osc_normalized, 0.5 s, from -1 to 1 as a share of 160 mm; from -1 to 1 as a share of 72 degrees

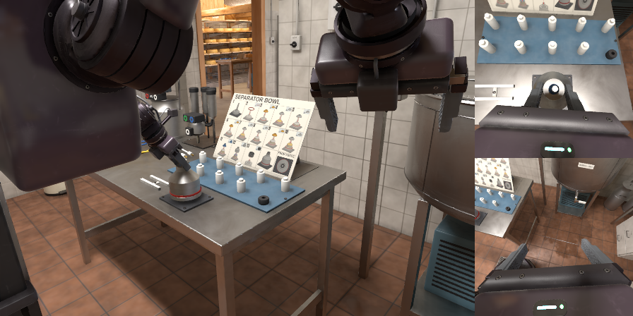R 272 -420 1154, 66 15 -73, 30 -95 8, 110. L 447 253 884, 55 -5 -83, -10 -100 0, 44. Base. Camera -118 -564 1250, 66 67 -34, 70 -71 -4

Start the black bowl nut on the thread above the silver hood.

[0.000, 0.000, 0.000, 0.000, 0.000, 0.000, -1.00, 0.002, 0.001, -0.005, 0.000, 0.000, 0.000, -0.09, 0.000, 0.000, 0.000]
